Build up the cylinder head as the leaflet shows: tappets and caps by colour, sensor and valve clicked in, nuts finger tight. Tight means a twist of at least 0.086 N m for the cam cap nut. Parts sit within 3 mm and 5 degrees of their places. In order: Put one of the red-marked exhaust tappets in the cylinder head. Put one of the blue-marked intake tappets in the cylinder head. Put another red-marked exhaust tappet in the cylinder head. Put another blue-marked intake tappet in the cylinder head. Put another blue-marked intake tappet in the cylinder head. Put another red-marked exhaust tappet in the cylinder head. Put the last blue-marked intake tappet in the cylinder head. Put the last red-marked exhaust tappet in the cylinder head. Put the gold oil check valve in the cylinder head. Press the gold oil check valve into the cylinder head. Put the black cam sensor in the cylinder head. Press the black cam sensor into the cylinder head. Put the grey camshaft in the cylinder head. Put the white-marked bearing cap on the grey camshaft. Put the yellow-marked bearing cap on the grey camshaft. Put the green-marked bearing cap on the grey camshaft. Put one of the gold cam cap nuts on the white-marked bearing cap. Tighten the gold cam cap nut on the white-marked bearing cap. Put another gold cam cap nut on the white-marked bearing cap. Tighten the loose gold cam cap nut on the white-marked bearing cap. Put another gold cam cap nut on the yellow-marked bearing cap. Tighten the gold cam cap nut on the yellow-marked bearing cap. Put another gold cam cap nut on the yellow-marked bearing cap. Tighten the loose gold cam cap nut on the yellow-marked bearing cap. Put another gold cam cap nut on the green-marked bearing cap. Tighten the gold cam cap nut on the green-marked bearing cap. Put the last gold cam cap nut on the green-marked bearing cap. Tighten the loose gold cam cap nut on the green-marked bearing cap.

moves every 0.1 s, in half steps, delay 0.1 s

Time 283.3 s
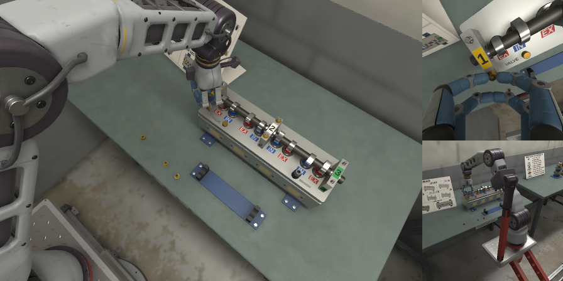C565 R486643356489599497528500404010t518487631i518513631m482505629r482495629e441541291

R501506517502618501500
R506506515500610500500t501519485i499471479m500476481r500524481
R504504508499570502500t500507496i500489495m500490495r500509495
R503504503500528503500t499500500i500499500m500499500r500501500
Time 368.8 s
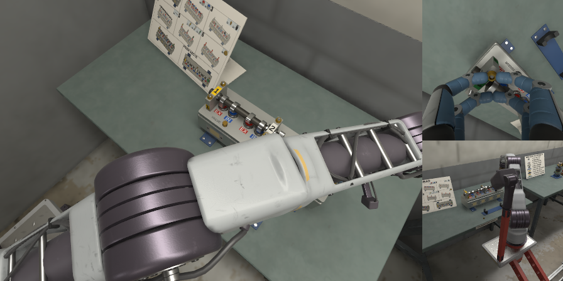C565 R567642298499599512400500490011t519486631i518513631m482506630r482494630e480559262

hold
R508500499500548500500t500504498i500493497m500496498r500504498
R515500497500594500500t500508496i500488494m500491495r500509495
R517500496500614500500t500512493i500482489m500485490r500515490
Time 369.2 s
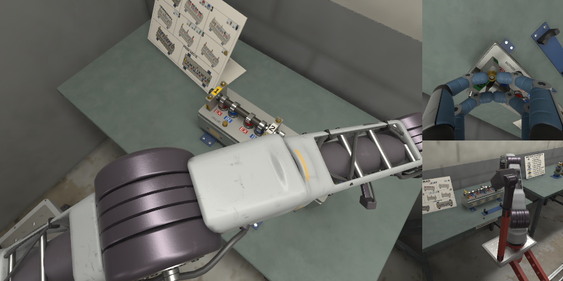C565 R568642298500599512400500503011t519486631i518513631m482506630r482494630e480559262

R515502492500616500500t500516490i500477484m500481486r500519486
R513502487500616500500t499518488i500474481m500478483r500522483
R510502485500616500500t499520485i500471477m500475479r500525479
R506500484500616500500t500521484i500468474m500473476r500527476
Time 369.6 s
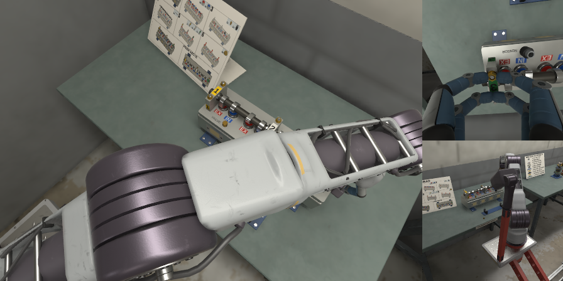C565 R571642296509599508435500576011t519487631i518513631m482506629r482494629e479558263

R506500484500616500500t501523482i500466471m500472474r500528474
R501500483500616500500t501523481
R496502483500616500500i500466470
R493502484501616498500
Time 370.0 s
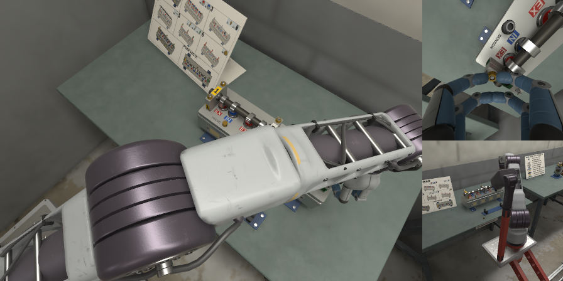C565 R572642293511599498514500599010t518487631i518514631m482505629r482495629e479558264

R490502487500616500500
R488502490500616500500
R485502493500616500500
R483502496500616500500
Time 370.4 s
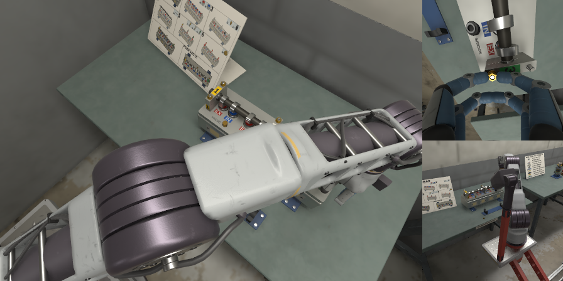C565 R570642289506599490583500555010t519487631i518514632m482505629r482495629e480559265

R483502499500616500500
R483502504500616500500
R484502507500616500500
R487502510500616500500
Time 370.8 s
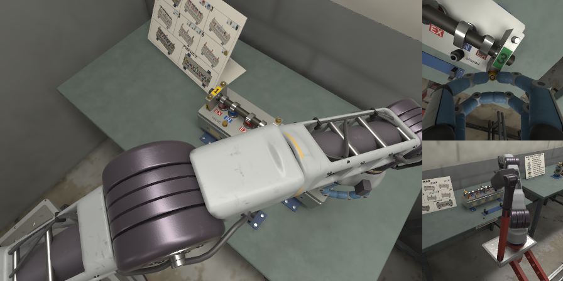C565 R566642289497599488597500474010t519487631i518514632m482505629r482495629e481562265

R487502513500616500500
R490502515501616498500
R494502516500616500500
R497502519502616501500
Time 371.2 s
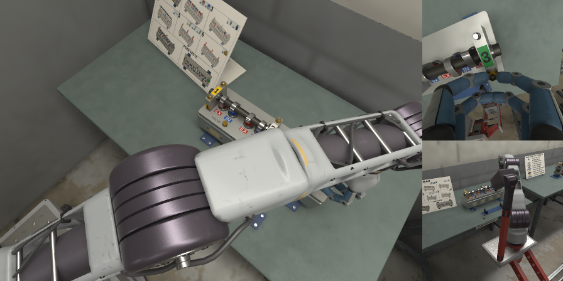C565 R563642291490599495545500411010t519487631i518514632m482505629r482495629e482563264

R500502518502616501500
R504502517500616500500
R507502516500616500500
R511502515500616500500
